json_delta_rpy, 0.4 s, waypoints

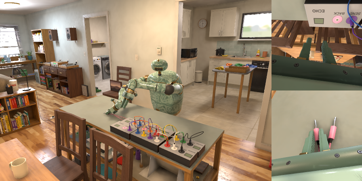R 689 -169 15, 42 -69 -59, -86 -51 -1, 12. L 705 202 208, 54 1 -84, 0 100 1, 27. Base. Camera 1395 1454 758, -53 -80 -28, -83 55 -3

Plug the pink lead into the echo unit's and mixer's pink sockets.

{"right": {"position": {"x": -0.5, "y": 1.7, "z": 14.0}, "rotation": {"roll": 3.1, "pitch": -1.6, "yaw": -0.3}, "grip": 0.00}, "left": {"position": {"x": 0.6, "y": 0.1, "z": -0.5}}}
